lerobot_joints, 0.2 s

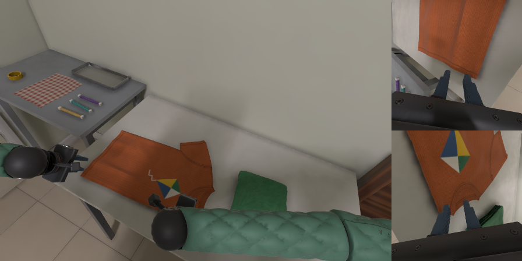R joints 88 36 -109 141 -141 90 20, 550 -55 68, 58 0 -81, 81 0 58, 28. L joints 95 83 -118 144 35 -63 -14, 549 367 68, 59 0 -81, -81 0 -59, 28. Torso joints 588. Base. Camera 287 -124 711, 67 20 -71, 37 -93 9
{"right_j1.pos": 88.1, "right_j2.pos": 36.1, "right_j3.pos": -109.3, "right_j4.pos": 140.7, "right_j5.pos": -141.4, "right_j6.pos": 90.3, "right_j7.pos": 20.3, "right_grip.pos": 25, "left_j1.pos": 95.1, "left_j2.pos": 83.4, "left_j3.pos": -117.8, "left_j4.pos": 143.7, "left_j5.pos": 35.3, "left_j6.pos": -62.9, "left_j7.pos": -14.5, "left_grip.pos": 25, "t1.pos": 588.3, "forward.pos": 0.0, "left.pos": 0.0, "turn_left.pos": 0.0}

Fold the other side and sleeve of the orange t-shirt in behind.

{"right_j1.pos": 89.5, "right_j2.pos": 37.1, "right_j3.pos": -106.8, "right_j4.pos": 138.2, "right_j5.pos": -133.9, "right_j6.pos": 87.2, "right_j7.pos": 16.4, "right_grip.pos": 29, "left_j1.pos": 97.4, "left_j2.pos": 81.6, "left_j3.pos": -116.0, "left_j4.pos": 141.2, "left_j5.pos": 45.1, "left_j6.pos": -64.4, "left_j7.pos": -18.7, "left_grip.pos": 29, "t1.pos": 588.3, "forward.pos": 0.0, "left.pos": 0.0, "turn_left.pos": 0.0}
